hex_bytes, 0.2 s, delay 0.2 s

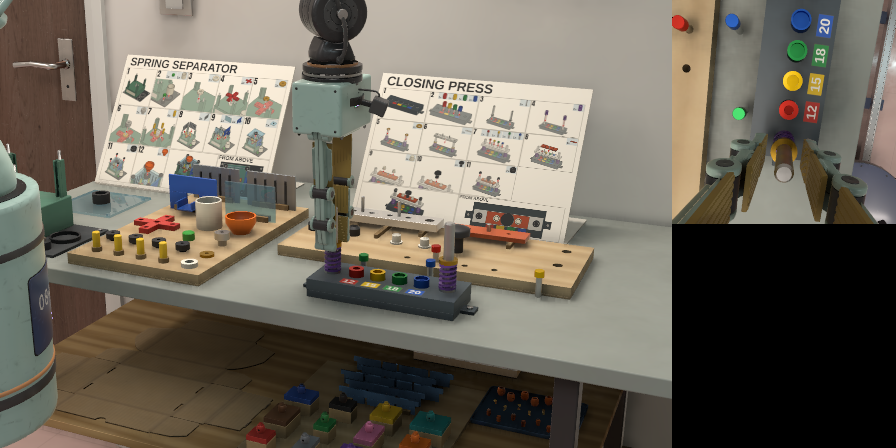R -3 480 1476, 0 100 0, -41 0 -91, 39. Base. Camera 579, 0 30 95, 100 0 0

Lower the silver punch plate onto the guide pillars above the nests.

80080072E800800800C77800800800
